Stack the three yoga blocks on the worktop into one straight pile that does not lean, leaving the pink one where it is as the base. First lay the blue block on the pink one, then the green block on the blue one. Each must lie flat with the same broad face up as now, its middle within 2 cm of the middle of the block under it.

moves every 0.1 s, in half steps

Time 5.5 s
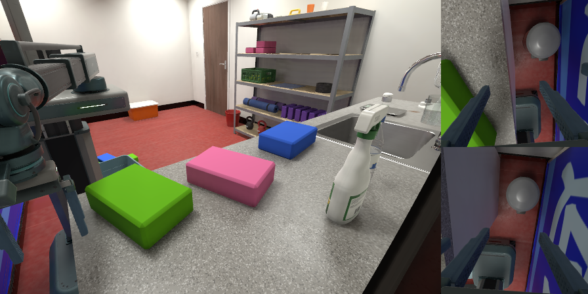C525 R397579286500600500420500440080e383516307 L424579314499600500420500440080e416516338

R500496503500500500460 L500496503500500500460
R507496507499496499460 L514496501499500499460
R517496519497490494460 L537496499496500496460
R531496531495484491460 L561496499492498491500
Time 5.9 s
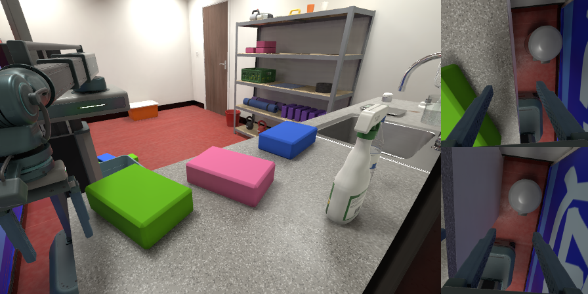C525 R400579288503600499423501436051e383516309 L430579313502600498420500440063e418516338

R539494540492478488460 L582494499489498488460
R547492546492472485460 L596492502489498488460
R552492552491470484470 L602492505488498487460
R554490554491470484500 L601490514488498484500
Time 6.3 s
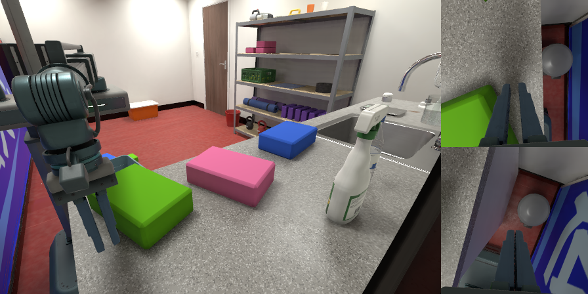C525 R411578298514599494438504421000e386516320 L451578313511599490421503438005e431516342

R554488554491470484500 L598488525489498485500
R554488554491470484500 L592488533488498487500
R555486555491470484500 L587486540489498485500
R554484557490470482500 L582486550489496485500
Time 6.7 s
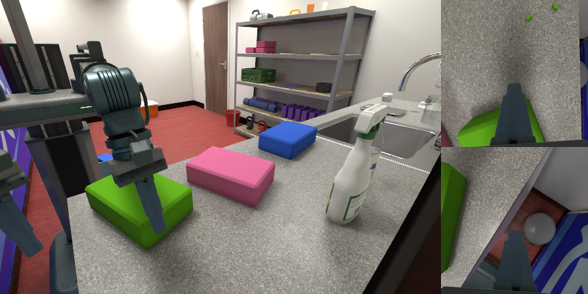C525 R423576310527596492459504409000e388516332 L472576321522596482423506437000e443516352

R554484557490468482500 L579484558491496487500
R552484558491468484500 L574484568491498487500
R552482558492470485500 L571484573492498488500
R554482559492470485500 L570486577493496490500
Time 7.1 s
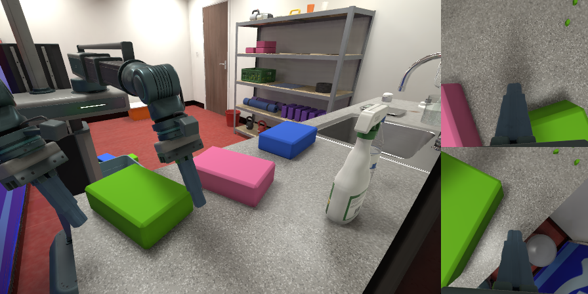C525 R435573323540592493482501402000e391515343 L489574335530592477425508435000e453515368

R552484558491470487500 L568486579493496490500
R551484559491468487500 L565486579493498490500
R549484561492470488500 L564486580495498491500
R546486561491470490500 L564488583496496493500
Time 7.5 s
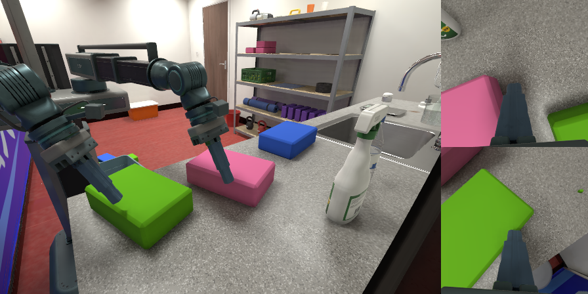C525 R446571334548588497502496400000e396516352 L502572351536589473426510433000e462516386

R546488561490470492500 L564490583497496494500
R546488561490470492500 L564490580497498494500
R546490561490468492500 L564490580497498494500
R544492560490468495500 L564492580499496496500
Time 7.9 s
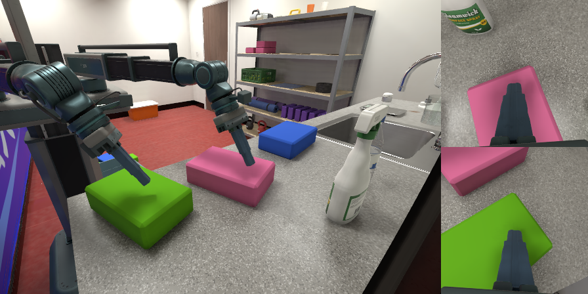C525 R456569347552585502525487404000e403516360 L517571368540587472428511431000e472516402

R545492562492470497500 L564492583500496497500
R544494560492470497500 L564494583500496497500
R542494559490470495500 L561494583
R541494560490470495500 L561492583500498497500
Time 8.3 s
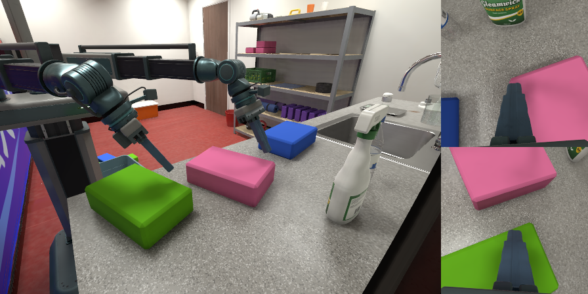C525 R468569362553584509549479415000e411516368 L534570388542586473430512429000e483516416

R541494560492470497500 L561492583497496497500
R539494559492470497500 L561494583499496499500
R539494559492470497500 L561494583500496497500
R539494559492470497500 L561494583
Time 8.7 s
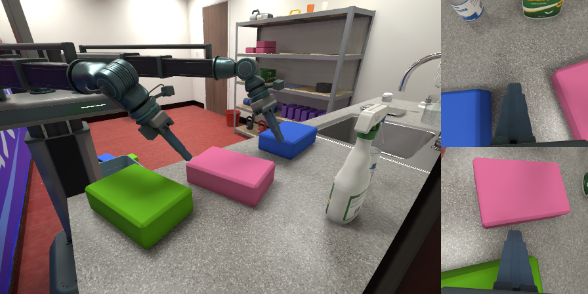C525 R478568375552584516566472430000e421516375 L548570407544586473432512427000e495516432

R539494559490470495500 L559492584500498497500
R539496559490472495500 L559492584500496497500
R539496559492472497500 L559492581
R539496559492470497500 L561492583500498497500
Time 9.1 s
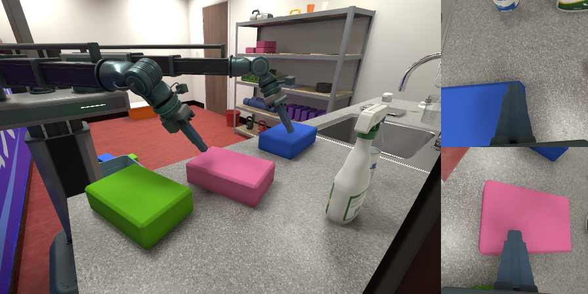C525 R486568386551584521577467446000e431516383 L560569423546585474434513426000e507516447

R539496559490470495500 L561492583499496496500
R538496560490470495500 L562490581
R537496559492470497500 L562490581497498497500
R538496557492470497500 L562492581497496497500
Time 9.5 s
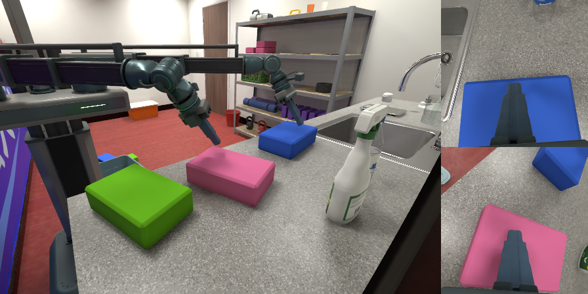C525 R497569401547584527587461471000e441516391 L577568443548583473436513425000e520516462

R538496557490470495500 L561492583500496497500
R537496559490470495500 L561492583500498497500
R537498559490470495500 L561490583500496497500
R537498556492472497500 L558490580500496497500
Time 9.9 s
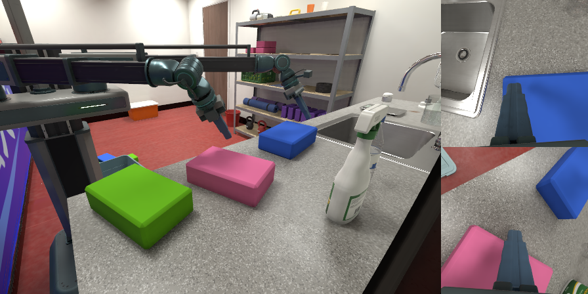C525 R506569414543585531590457495000e452516399 L591568461550582474438514423000e532516477

R534498550493474495500 L554492575500498497500
R526496541495478497500 L544492560499498499500
R517496531497484497500 L529492544499498499500
R509496519497490497500 L516492526
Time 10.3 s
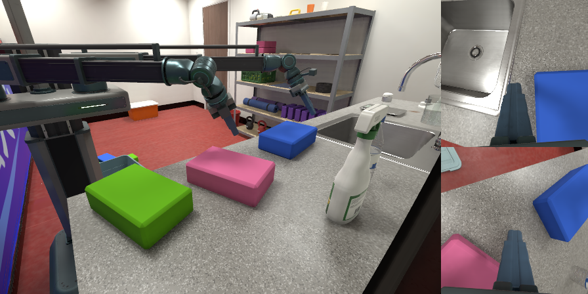C525 R511569421540585534589455509000e461516405 L600568472551582474439514422000e542516489

R501494507499496499500 L504492510
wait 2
R497496500
hold
L497494500
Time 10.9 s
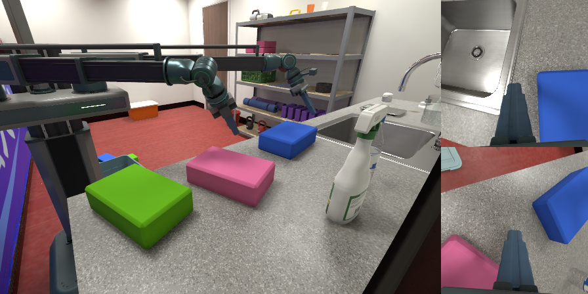C525 R512569422539585534589455511000e462516406 L601567473551582474439514422000e543516490

R497506500e503512500 L499504501e503512500
R497522500e503528500 L499520501e503528500
R499538501e504538502 L497536500e504538499
R499548501e507544505 L497546500e506544497
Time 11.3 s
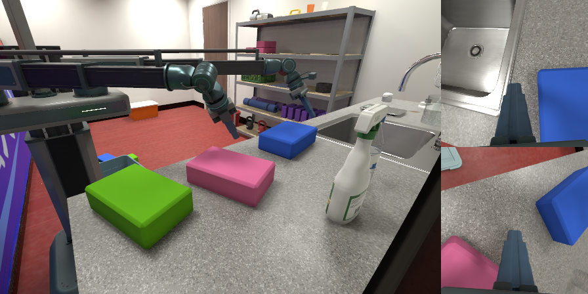C525 R512575422539585534589455511000e462521406 L601573473551582475439514422000e543521490

R497552500e508544506 L497550500e509544498
R497550500e505544503 L497548500e507544499
R497546500e503544500 L497542500e503544500
R497534500e496542496 L497532500e494542503
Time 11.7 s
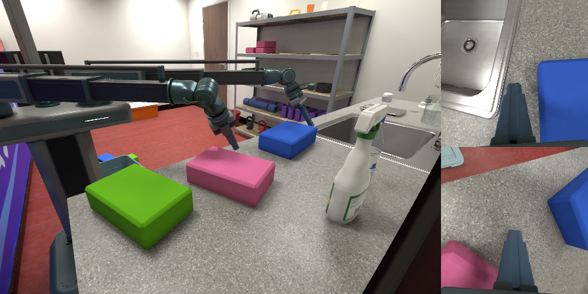C525 R512584422538586533589456511000e463531406 L601582473550583475439514422000e544531490

R497516500e496526496 L497514503e496526504
hold
L497490500
hold
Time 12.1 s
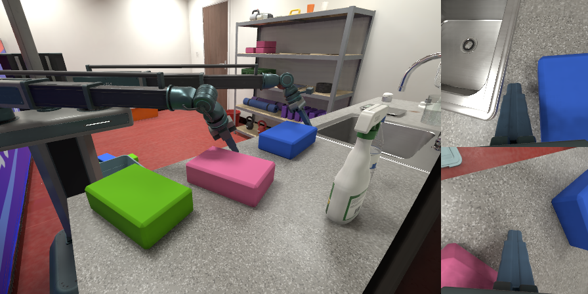C525 R512588422540585534588455511000e462534406 L601586474552582474439514422000e543534490

hold
L487494485
L478494469
L482494462500506500500
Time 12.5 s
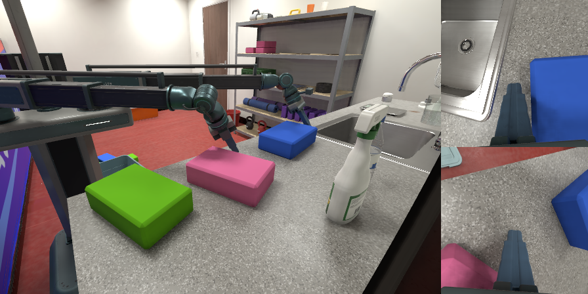C525 R512588422540585534589455511000e462534406 L599586470551582474439514422000e541534487

L489494461500512500500
L491494451500518500500
L488494441499522499500
L484494437500524500500
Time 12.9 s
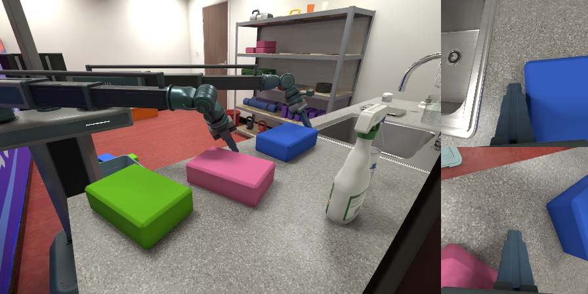C525 R512588422540585534589455511000e462534406 L597586459548582468429514431000e541534481

L481494439500524500500
L478494439499524499500
L475492439499522499500
L473494441500522500500
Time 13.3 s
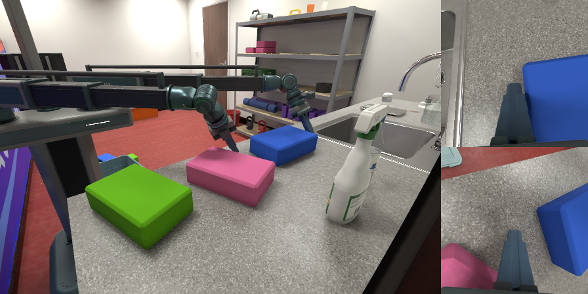C525 R512588422540585534589455511000e462534406 L593586447542582461419514443000e541534474

L470494443500524500500
L469494445500524500500
L466494447500522500500
L470494457500518500500
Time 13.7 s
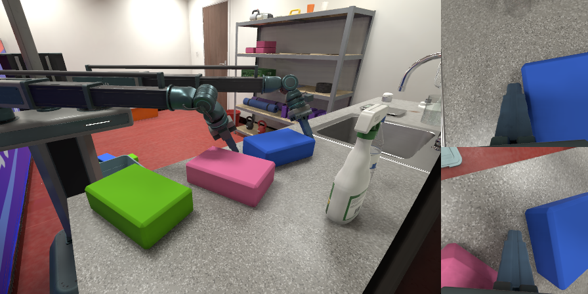C525 R512588422540585534589455511000e462534406 L587586435535582454410514458000e539534466

L480494469499514499500
L501494489
L518494505500502500500
R500496500 L519494521
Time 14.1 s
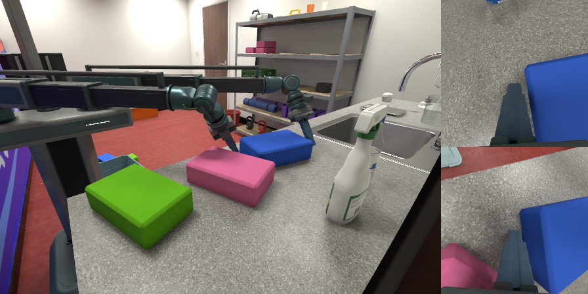C525 R512588422540585534589455511000e462534406 L586586430531582451407514465000e541534465

R503496500 L511494530
R504496499 L507494532
R504496499 L504494526
L501494516
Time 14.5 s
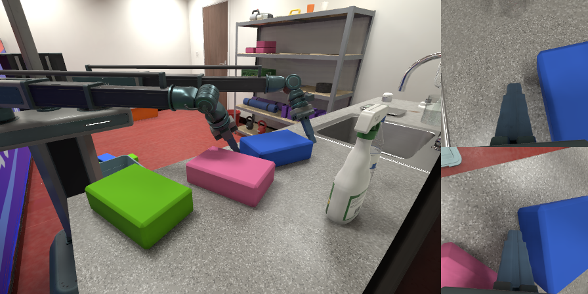C525 R513588422539585534589455511000e463534406 L588586436531582451407514466000e543534470

hold
hold
hold
hold
R508496490496492496500 L484494503500492500500
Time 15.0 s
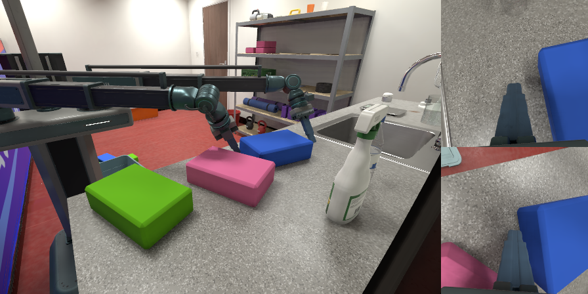C525 R513588422539585534589455511000e463534406 L588586437531582451407514465000e543534471

R519496480490484492500 L471494504500484500500
R523496474489482491500 L467492505499482499500
R522496477489484491500 L467492505499484499500
R525496491 L467494500500490500500
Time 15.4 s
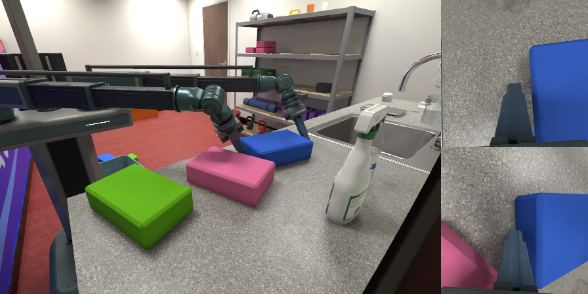C525 R518588417540586532584451525000e468534402 L582586438537582455412514454000e534534470

R525496507497496497500 L468496491500496500500
R525496513 L471496489
R529496517 L468496483
R527494516 L473498482
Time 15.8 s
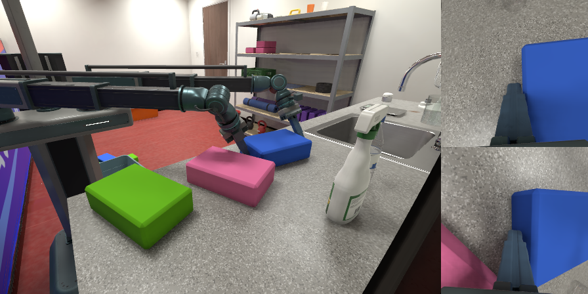C525 R521588417540586532583452527000e472534402 L578585438538581456413515452000e529534469

hold
R519494512
hold
R512492511 L485494489
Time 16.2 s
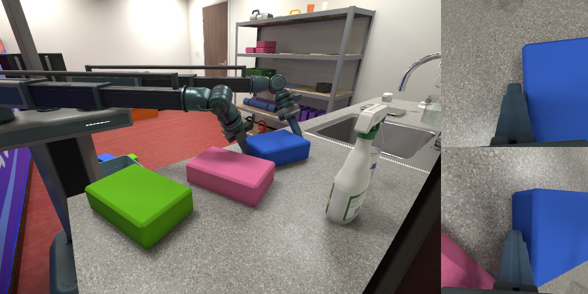C525 R523588418540586532583451527000e473534403 L577586437537582456413514453000e528534468

R509484510e508490509 L488486489e490490492
R508470509e507476507 L489470491e493476493
R505452509e504464504 L489454494e493464495
R504440507e501456501 L488442495e490456498
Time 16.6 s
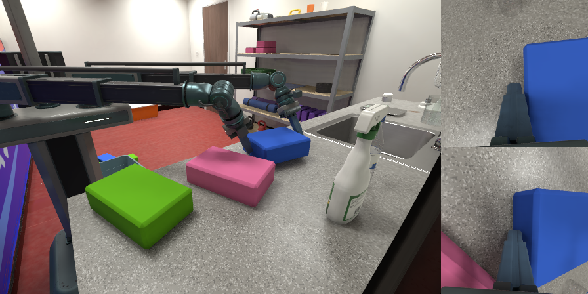C525 R524584418540586532583451527000e474529403 L577581436537582456413514453000e528529468

R503434506e497456500 L490436495e490456501
R503436506e499456499 L492438494e492456500
R501440504e501456501 L493442495e496456498
R501442504e504456502 L493444495e497456497
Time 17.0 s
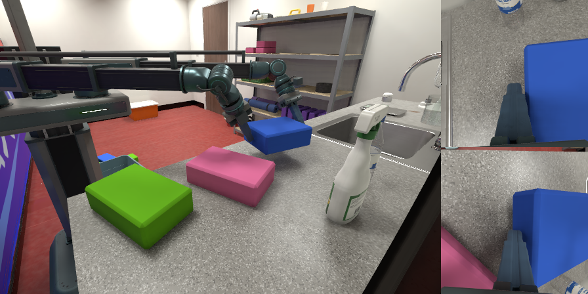C525 R524573418541585533582450527000e473519403 L576570436538580455413515452000e527519468

R501442504e504456502 L495444497e499456496
R501450504e507458505 L493452498e500458494
R500464503e508466506 L493464498e503466492
R500480503
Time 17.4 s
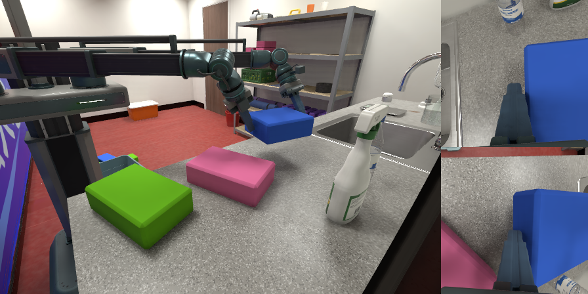C525 R524564418540586532583451527000e474510404 L576562436538581456413514453000e527510468

hold
R500496503
L495494497
hold
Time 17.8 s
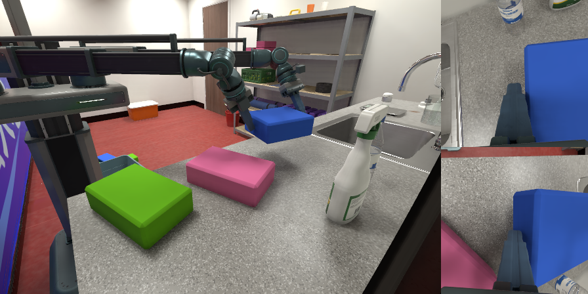C525 R524564418540586532583451527000e474510404 L576562436537582456413514453000e527510468

R496492501501502499500 L493494493500502500500
R486492499501508499500 L487494479500506500500
R475494493500514500500 L476494465500512500500
R462494488500520500500 L467492449500520500500
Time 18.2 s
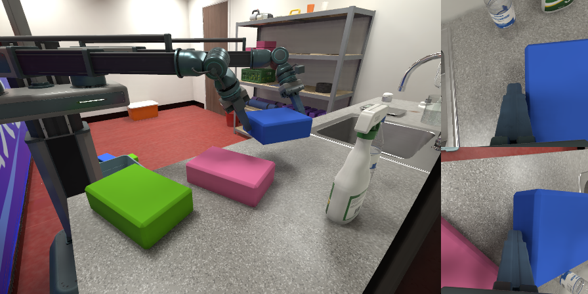C525 R521564417542586529585451521000e470510404 L574562431534582454410514458000e526510465

R453492486501526499500 L460494434500526500500
R444492483501530499500 L452494422500530500500
R442494480500534500500 L446494416500534500500
R443494479499534499500 L444494413500534500500
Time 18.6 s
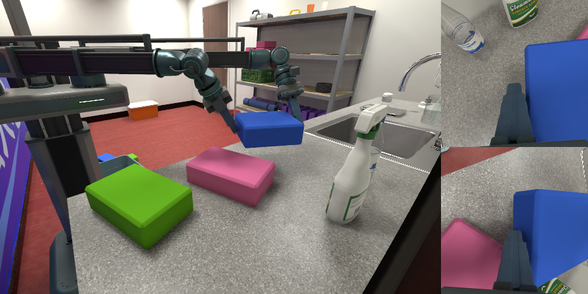C525 R511564413547586520587451504000e456510406 L565562417525582448404514477000e524510455

R446494482499534499500 L442494415500534500500
R447494480500534500500 L439494417500534500500
R449494479501534499500 L438494419500532500500
R453494478501534499500 L438494419500532500500
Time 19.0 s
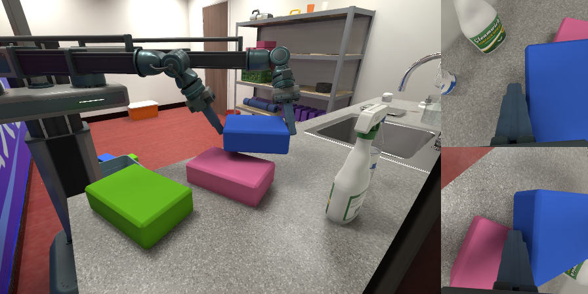C525 R498564409551586506585451479000e442510409 L551562396509582443401514505000e521510441

R454494479500534500500 L435494419500532500500
R456494478499532499500 L435494421500532500500
R457494477500532500500 L435494424500532500500
R462496478500532500500 L436494429500530500500
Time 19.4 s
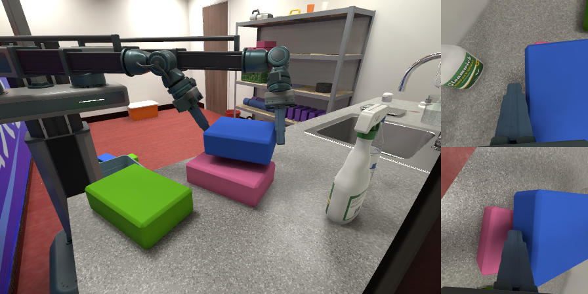C525 R490564404552586495578451462000e432510412 L539562381497582443405514526000e517510427

R466496480500528500500 L441494435500526500500
R471496483499524499500 L450494448500522500500
R477496486499518499500 L460494461499518501500
R485496492500512500500 L472494474500512500500
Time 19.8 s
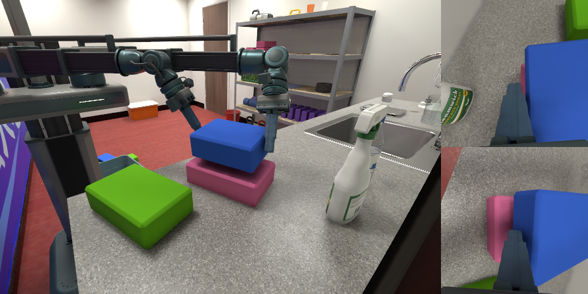C525 R484564401550586486570451449000e427510414 L528562369486582444411514543000e513510416

R490496495500508500500 L481494485500506500500
hold
L496496501
hold
hold
